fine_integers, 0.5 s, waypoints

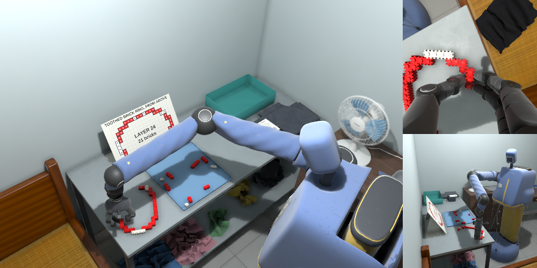R 778 335 819, 0 0 -100, 67 74 0, 15, tips 0 -20 177, 15 18 178, -15 17 178. Base. Camera -61 921 2320, 41 -59 -69, -80 -60 3
77823,33531,81883,11290,29277,16,1521,0,-2003,17698,1517,1794,17838,-1517,1741,17847,0,0,0

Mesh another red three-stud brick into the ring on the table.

77843,33497,81450,11290,29262,38,23,0,-1622,17586,1517,1499,17757,-1517,1407,17746,3,3,1
